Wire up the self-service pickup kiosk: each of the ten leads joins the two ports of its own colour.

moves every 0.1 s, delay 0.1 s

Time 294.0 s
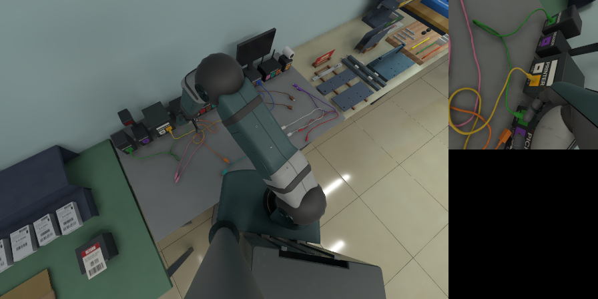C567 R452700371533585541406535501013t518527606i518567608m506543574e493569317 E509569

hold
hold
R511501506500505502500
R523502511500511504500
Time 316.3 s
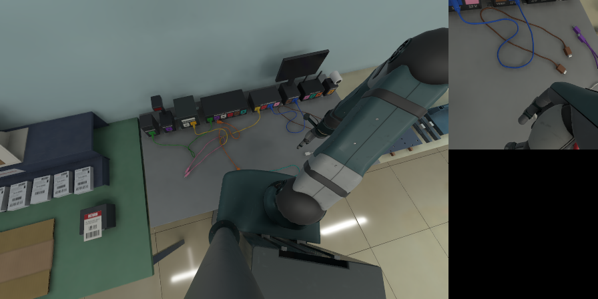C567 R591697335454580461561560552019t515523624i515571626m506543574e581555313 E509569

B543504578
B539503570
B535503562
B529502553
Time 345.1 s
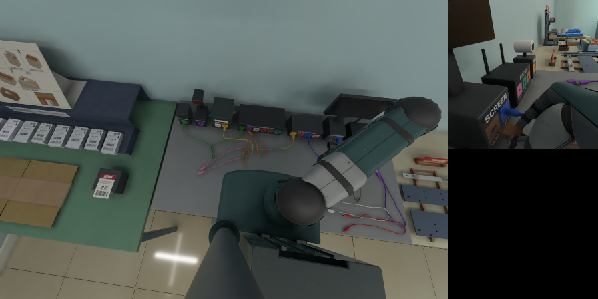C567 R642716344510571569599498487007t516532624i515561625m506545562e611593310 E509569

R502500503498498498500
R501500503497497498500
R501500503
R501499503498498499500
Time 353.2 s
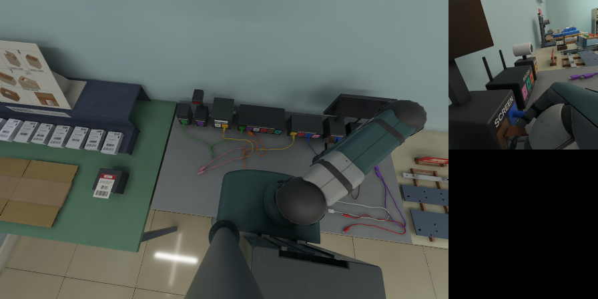C567 R642715348515559579598499482006t515532624i515561625m506545562e610599313 E509569

R500500503
R500500502
hold
hold
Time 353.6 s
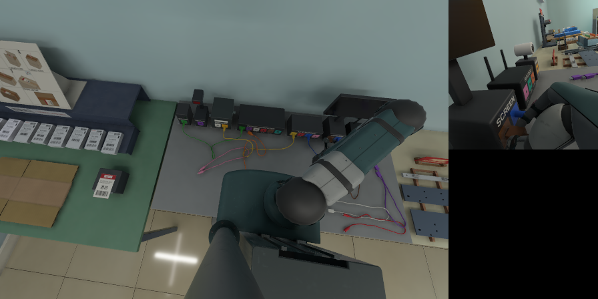C567 R642715349515560579599499483006t516532624i515561625m506545562e610599314 E509569

R501500502t504527489i505473487m500500501
R501500503t504531486i506469484
R501501503t505532486i507468484
R502501504i506468484
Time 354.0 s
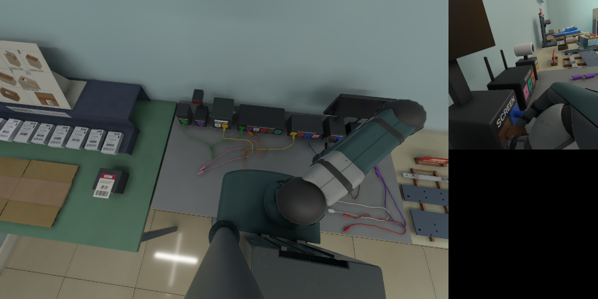C567 R642715349514560579599499483006t516532624i516560625m506545563e610599314 E509569

R502501506
R502501507
R502501506500499500500
R502500507
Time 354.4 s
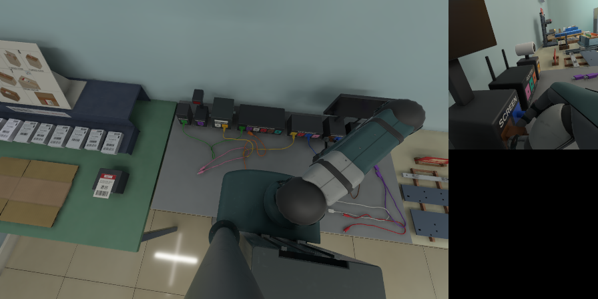C567 R643715350514559579599499483006t515533624i515560625m506545563e610599314 E509569

R502500508
R502500508
hold
hold
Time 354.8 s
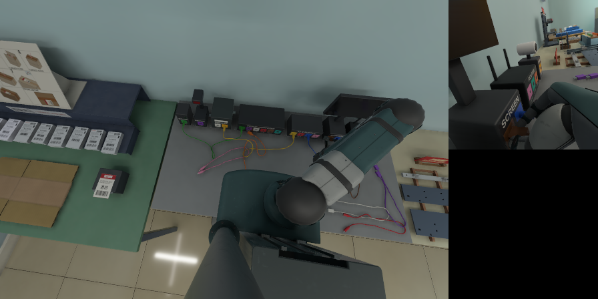C567 R643715351513560579599499484005t514533624i515561625m506545563e609599315 E509569

hold
R501501501
R500501498t506524491i505475490
Rt502509498i502491498
R500500501t499499500i500501500
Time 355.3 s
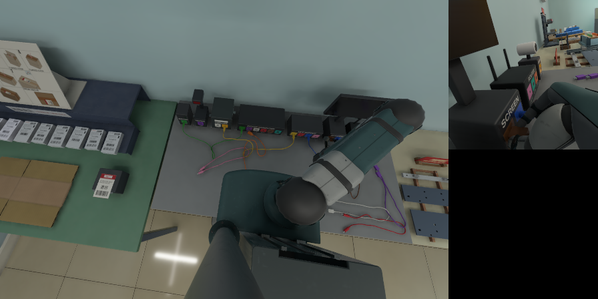C567 R643716351514560579599499484006t515533624i515561626m506545563e610599314 E509569

Rt499497500i500503500
Rt500495499i500504499
R500499497500501500500t501494500i500506499m500499505
R500496493i500504500m500500505
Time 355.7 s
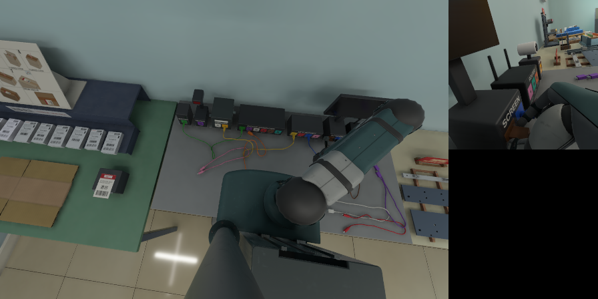C567 R643716351514560579599499484012t514528624i515565625m506545563e609599314 E509569

R499494491500501500500t501498500m500500505
R498493491500501500500m500501504
R497490488500502500500m500498505
R497487484500503500500
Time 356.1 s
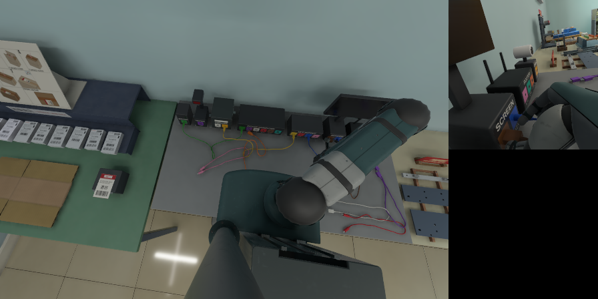C567 R642713347515560579598499482017t515526624i515569626m506545570e610597313 E509569

R497487483500503500500t500500501m500499503
R497488485500503500500m500500502
R497490487
R498491489500502500500
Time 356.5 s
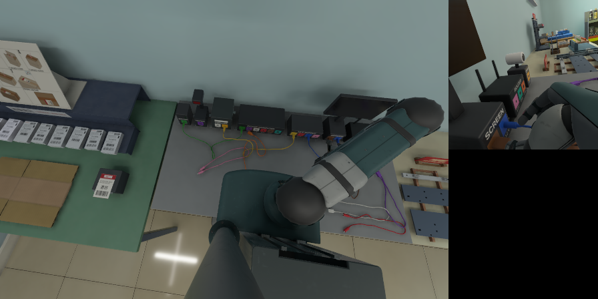C567 R641708341518560578598499478016t515525625i515569626m506543574e611592310 E509569

R499495493
hold
R500500500
hold
R499499500500500501500t500497500i499502500
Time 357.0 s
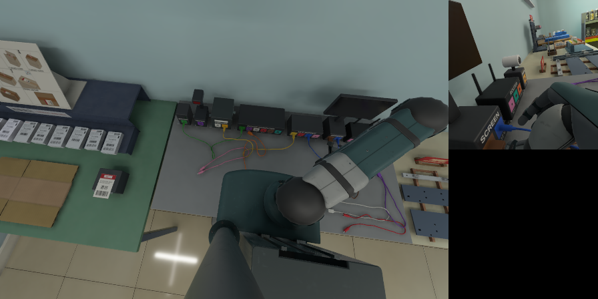C567 R641706338519560578597499477016t515526625i515569626m506543574e611590308 E509569

R495497500501501505500
R491495501501503510500i500501500
R487493501501504514500
R485492501501504516500
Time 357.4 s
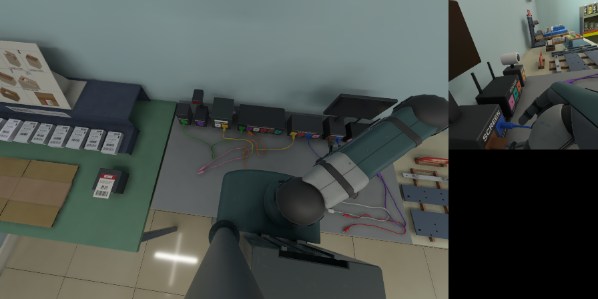C567 R639705338516560578597506475019t515523625i515570626m506543574e610587308 E509569

R482492501501505518500
R480493501500507520500
R480494502500507520500
R482495502499507518500
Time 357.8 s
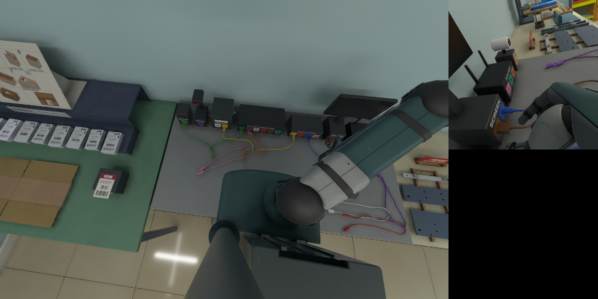C567 R631702339507562578590530468019t515523625i515570626m506543574e605575308 E509569

R488497501499504511500
R494498501499502506500
R493499501499503507500
R487497501498505512500
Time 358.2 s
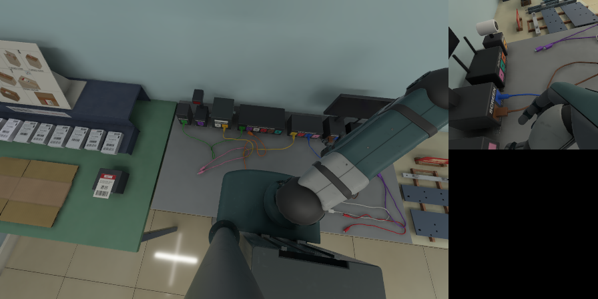C567 R626701339502563578581544462019t515523625i515570626m506543574e601569308 E509569

R481495501497507516500
R479494502495509518500
R480495503495509517500
R482495502495508515500
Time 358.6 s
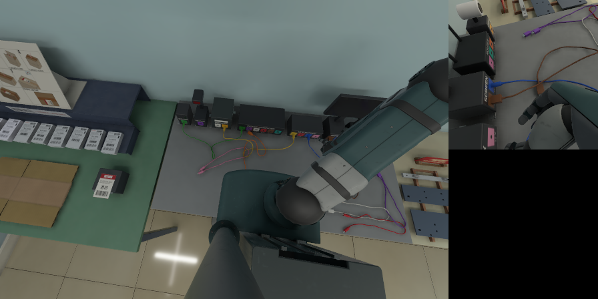C567 R619699339496566575566558453019t515523625i515570626m506543574e595562308 E509569

R484495502495507512500
R487495502495506510500
R492497502497504506500
R497499501498501503500
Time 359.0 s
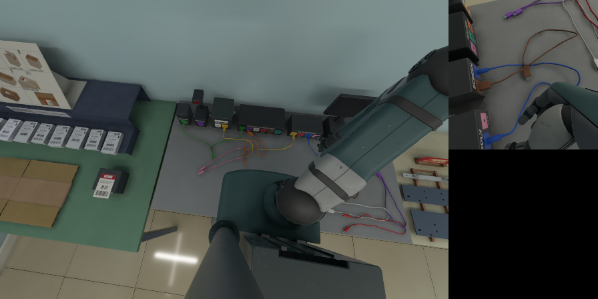C567 R612697340492570571549565442019t515523625i515570626m506543574e589556308 E509569

R499500500
hold
hold
B499500504
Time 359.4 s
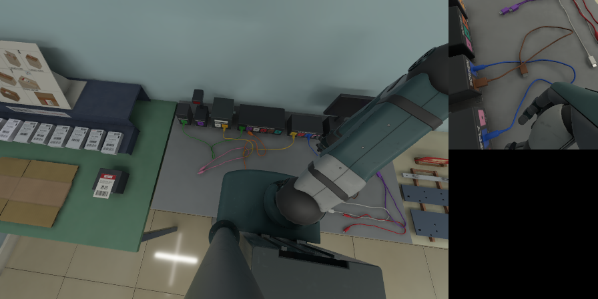C567 R612697340491571570547565440019t515523625i515570626m506543574e588555308 E509569

B497500512
B494500522
B491500531
R499500500 B488500540
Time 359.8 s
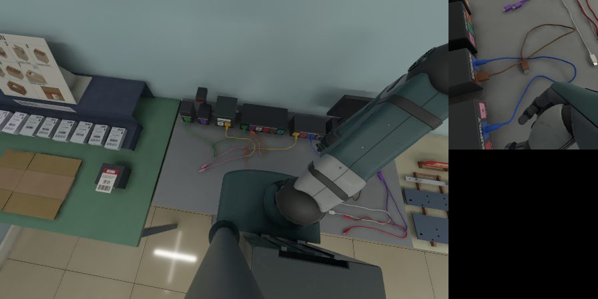C567 R611697340490571570547565440019t515523625i515570626m506543574e589556307 E509569

B486499548
B484499555
B482499561
B480499567
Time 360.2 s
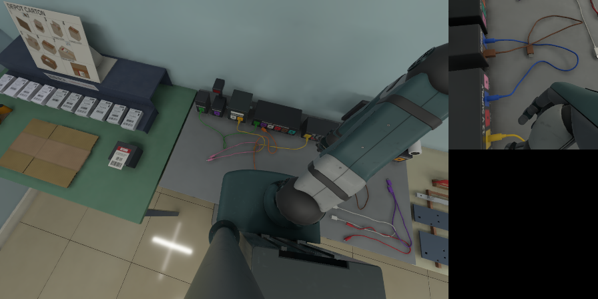C567 R611697340490571570547565441019t515523625i515570626m506543574e589556308 E509569

R500499500 B478499574
B477498578
B476498582
R499500500 B475498584
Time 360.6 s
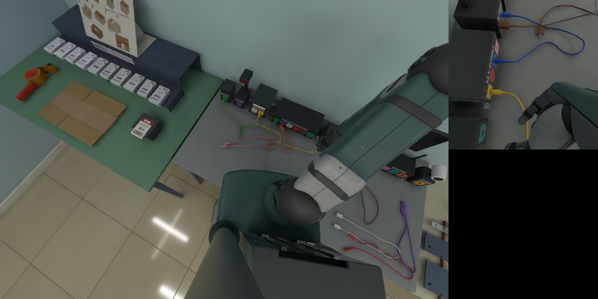C567 R611697340490571570547565441019t515523625i515570626m506543574e590555307 E509569

B475498585
B474498587
R500500500 B475498587
B475498585
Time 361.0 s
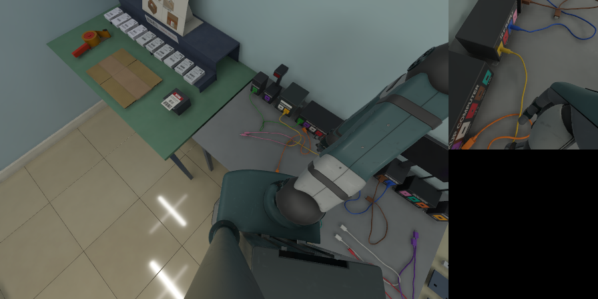C567 R611697340490571570547565441019t515523625i515570626m506543574e590555308 E509569

B475498585
B476498581
B478498576
B479498571
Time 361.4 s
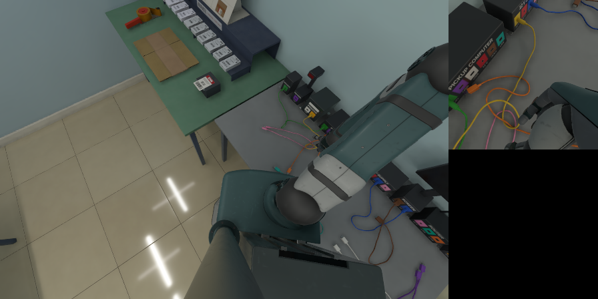C567 R611697340491571570547565441019t515523625i515570626m506543574e590555308 E509569

B480498566
B482499558
R500500500 B485499552
B487499544
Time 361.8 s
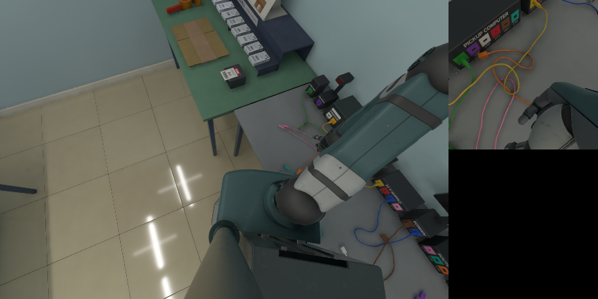C567 R611697340491571570547565441019t515523625i515570626m506543574e589555308 E509569

B490499537
R501500500 B492499528
B495499519
B497499510
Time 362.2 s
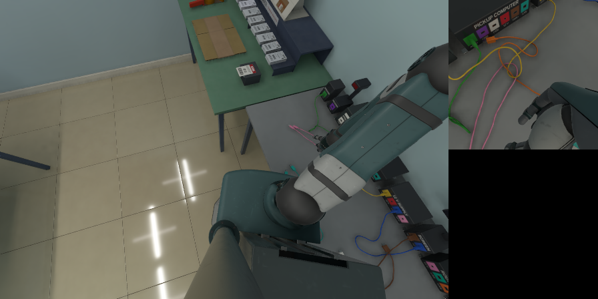C567 R612697340491571570547565441019t515523625i515570626m506543574e589555308 E509569

B496499501
R500500500 B490499493
B480500483
B470500472
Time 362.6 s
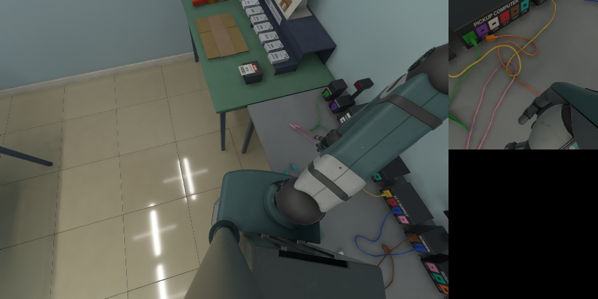C567 R611697340490571570547565440019t515523625i515570626m506543574e588556307 E509569

R501499498 B460501463
B452502457
B444502450
B438503446
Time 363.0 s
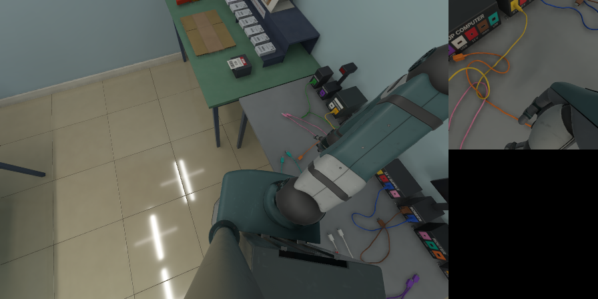C567 R612697340491571570547565440019t515523625i515570626m506543574e588555307 E509569

B433504442
R500500499 B429504439
B427504440
B427505439
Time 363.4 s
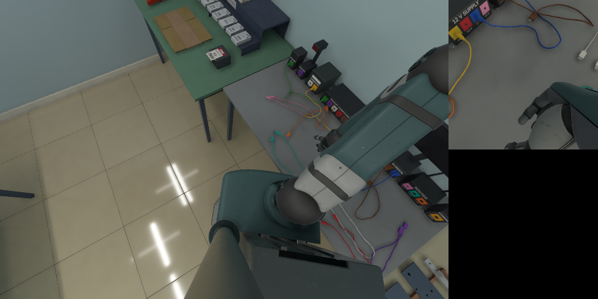C567 R612697340491571570547565440019t515523625i515570626m506543574e587556312 E509569

B428505439
B431505443
B435504448
B440504453
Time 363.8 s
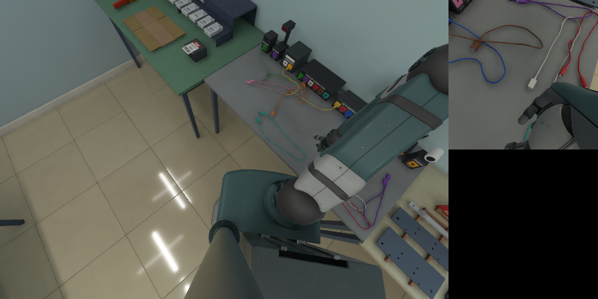C567 R612697340491571570547565440019t515523625i515570626m506543574e587556312 E509569

B447503460
B456502466
B465502474
B474502480
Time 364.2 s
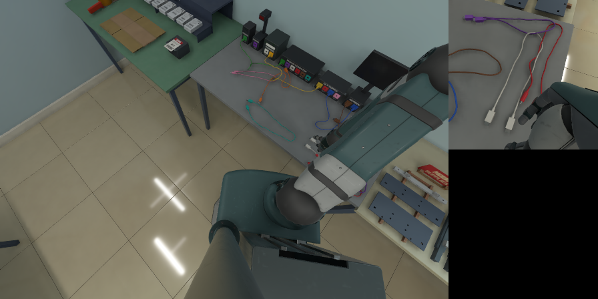C567 R612697340491571570547565441019t515523625i515570626m506543574e588556311 E509569

R500500501 B484501489
R499500501
hold
hold
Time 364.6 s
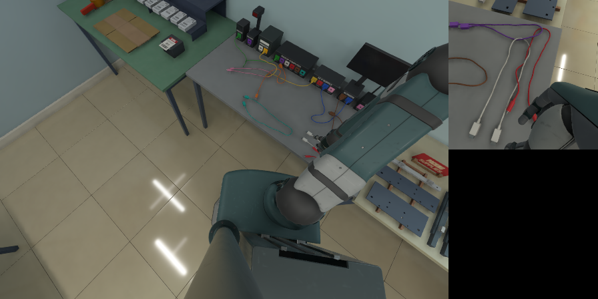C567 R612697340491570570547565441019t515523625i515570626m506543574e588555309 E509569

hold
hold
hold
hold
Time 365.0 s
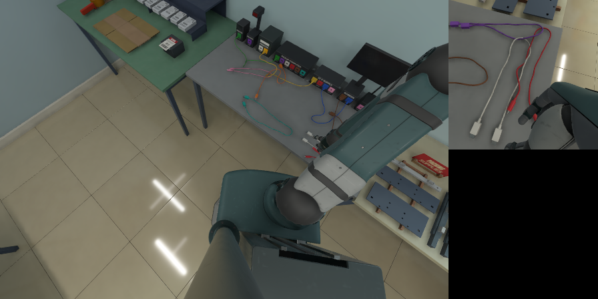C567 R611697340491571570547565441019t515523625i515570626m506543574e588556308 E509569

hold
hold
hold
hold
B503500497
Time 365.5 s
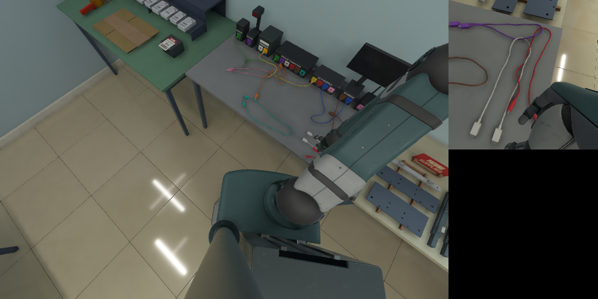C567 R611697340491571570547565441019t515523625i515570626m506543574e588555308 E509569

B510500491
B520500482
B530499471
R501501501 B539498460
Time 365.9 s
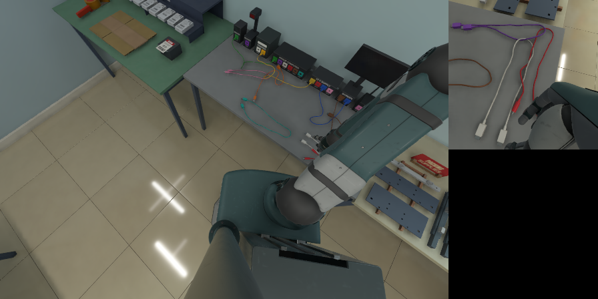C567 R612697340491571570547565441019t515523625i515570626m506543574e588555307 E509569

B548498453
B555497449
B561496443
B566495439
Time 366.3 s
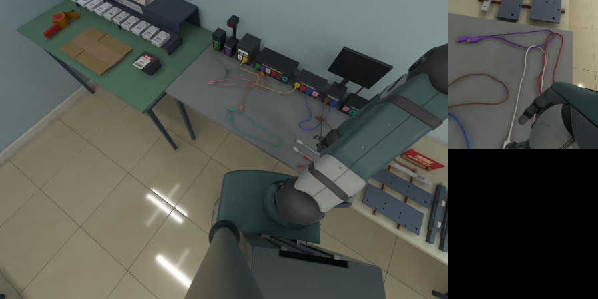C567 R612697340491571570547565441019t515523625i515570626m506543574e587555306 E509569

B570495438
B573495437
R501500500 B574495436
R501500500 B573495437
